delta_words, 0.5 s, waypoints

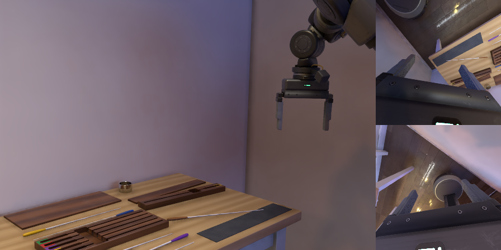R 758 256 1244, 0 100 0, 100 0 -2, 110. L 303 181 1095, 0 100 0, -100 0 2, 110. Camera 462, 0 17 99, 100 -1 0

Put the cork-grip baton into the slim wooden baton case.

R left 1 down 55 L down 55
